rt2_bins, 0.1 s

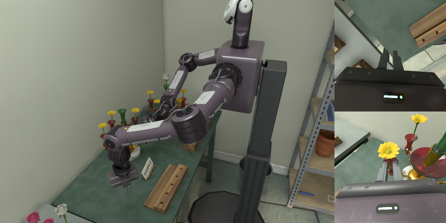R 535 210 215, 68 53 -51, 61 -79 0, 13. L 376 541 190, 0 0 -100, -66 -75 0, 12. Base. Camera -72 1105 984, 35 -79 -51, -92 -39 -3

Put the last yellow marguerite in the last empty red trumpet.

0 122 119 135 129 128 128 198 128 128 128 128 128 128 226 128 128 128
